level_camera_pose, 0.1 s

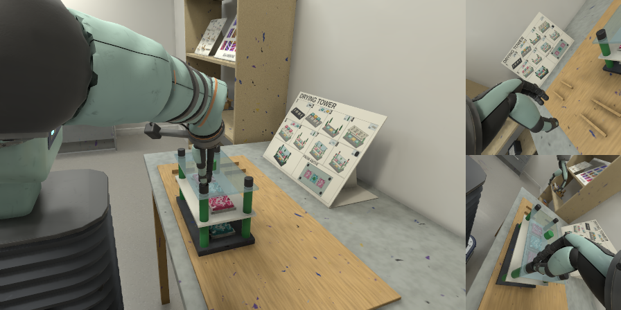R -50 262 531, 0 100 0, 10 0 100, 0, tips 13 33 105, 20 43 105, 5 44 106. L -156 239 959, 1 100 0, -98 1 -19, 37, tips 12 -14 104, 20 -64 105, 5 -64 105. Base. Camera 450, 1 37 93, 100 -3 0
R488565383500600500510500600000t500500500i500500500m500500500 L461560490501600500402501481037t500500500i500500500m500500500 B500500500

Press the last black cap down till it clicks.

R488567383500600500510500600000t500506498i499498499m500497498
